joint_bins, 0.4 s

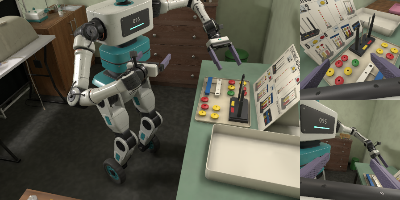R joints 28 39 -14 105 -46 89 -62, 345 -99 1110, -34 94 -7, 94 35 3, 128. L joints 76 81 -95 119 51 -25 -139, 541 292 949, 73 -34 -59, -35 -93 9, 128. Torso joints 374. Base. Camera 1070 -919 1645, -56 59 -58, 75 65 -6

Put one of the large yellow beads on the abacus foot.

128 128 128 128 128 128 128 255 129 128 127 131 128 114 113 255 128 128 128 128
